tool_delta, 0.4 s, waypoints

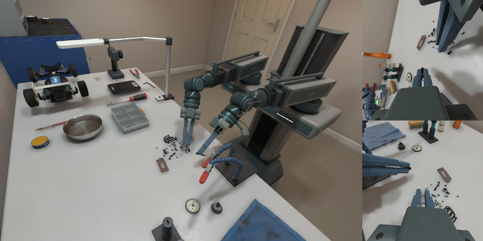R 65 491 502, -7 75 -66, -100 0 10, 10. L 113 469 435, -58 66 -48, 22 69 69, 4. Camera 1277, 5 61 79, 100 -9 0

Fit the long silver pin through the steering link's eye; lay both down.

R508499509500499500500 L502512489497507514496
